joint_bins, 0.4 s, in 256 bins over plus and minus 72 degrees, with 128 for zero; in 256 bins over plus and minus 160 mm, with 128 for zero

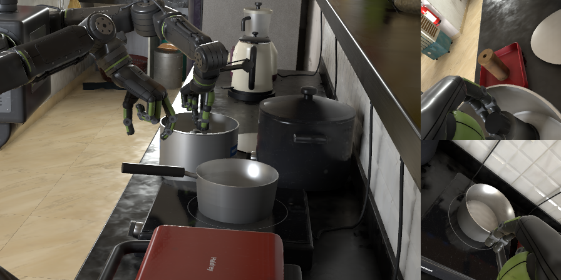R joints 105 82 -86 133 -108 84 -120, 398 -325 218, 0 0 -100, 98 -18 0, 56, tips 15 11 124, 24 83 126, 7 82 126, -10 40 66, -22 39 60. L joints 101 -1 -110 62 99 -114 164, 506 66 128, 0 1 -100, 28 -96 -1, 22, tips 15 -27 124, 25 -65 125, 5 -63 125, -10 -43 56, -22 -42 51. Torso joints 388. Base. Camera 514 -1697 635, 1 95 -30, 100 0 4

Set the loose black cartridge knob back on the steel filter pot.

128 128 128 128 128 128 128 150 128 128 128 128 128 128 128 128 128 128 128 128 128 128 128 137 143 124 171 100 152 85 17 128 126 127 128 128 128 128 129 128 128 128 128 128 128 128 128 128 128 128
